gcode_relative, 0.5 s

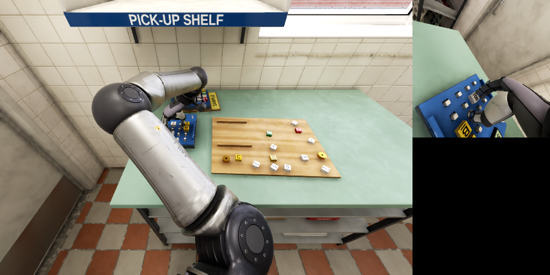R 371 -458 59, -3 -2 -100, 82 57 -4, 34, tips 12 18 104, 20 64 107, 6 65 107, -8 34 55. Base. Head -67 45. Camera 83 -78 464, 28 -65 -70, -92 -39 0

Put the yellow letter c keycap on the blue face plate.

G91 G1 X0.0 Y-0.2 Z1.6 A0.0 B0.0 C0.0 S31.2
M100 (index) 0.2 -2.8 -0.5
M100 (middle) -0.8 -4.3 -1.9
